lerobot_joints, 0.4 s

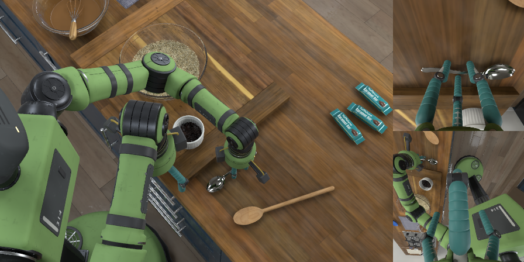R joints 129 9 -82 87 129 -103 85, 348 30 418, 0 0 -100, 0 -100 0, 102. L joints 56 37 -62 85 -117 93 23, 515 214 13, 0 0 -100, -31 -95 0, 37. Torso joints 830. Camera 476 -311 1336, -6 43 -90, 100 8 -3
{"right_j1.pos": 128.6, "right_j2.pos": 9.4, "right_j3.pos": -82.4, "right_j4.pos": 87.2, "right_j5.pos": 128.5, "right_j6.pos": -103.5, "right_j7.pos": 85.2, "right_grip.pos": 100, "left_j1.pos": 55.8, "left_j2.pos": 37.3, "left_j3.pos": -62.1, "left_j4.pos": 85.4, "left_j5.pos": -116.8, "left_j6.pos": 93.2, "left_j7.pos": 22.8, "left_grip.pos": 36, "t1.pos": 829.7}

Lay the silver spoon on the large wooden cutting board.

{"right_j1.pos": 128.6, "right_j2.pos": 9.4, "right_j3.pos": -82.4, "right_j4.pos": 87.2, "right_j5.pos": 128.5, "right_j6.pos": -103.5, "right_j7.pos": 85.2, "right_grip.pos": 100, "left_j1.pos": 55.5, "left_j2.pos": 38.0, "left_j3.pos": -61.9, "left_j4.pos": 86.3, "left_j5.pos": -116.7, "left_j6.pos": 93.2, "left_j7.pos": 22.9, "left_grip.pos": 0, "t1.pos": 829.8}
